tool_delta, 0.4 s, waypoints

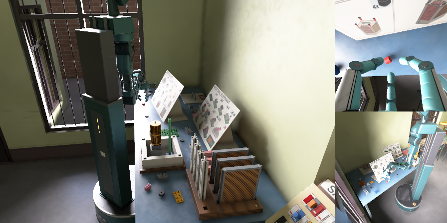R -196 743 1728, 0 100 0, -42 0 -91, 43, tips 0 -29 153, 27 16 152, -25 14 153. Base. Camera 1565, 0 44 90, 100 1 0

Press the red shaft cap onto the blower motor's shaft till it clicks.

R500500516500500499502t500500500i501500500m499500500 B500500500
